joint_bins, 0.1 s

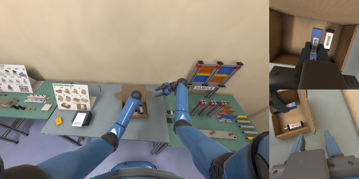R joints 16 30 74 45 -98 -91, 643 -221 196, 24 66 -72, 97 -18 15, 50. L joints -30 25 76 -7 -89 28, 574 -38 108, 24 0 -97, -1 -100 -1, 21. Torso joints 796. Base. Camera 108 -6 869, 65 -3 -76, -5 -100 0

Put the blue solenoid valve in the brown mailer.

128 128 128 128 128 128 134 128 128 128 128 128 128 25 128 128 128 128
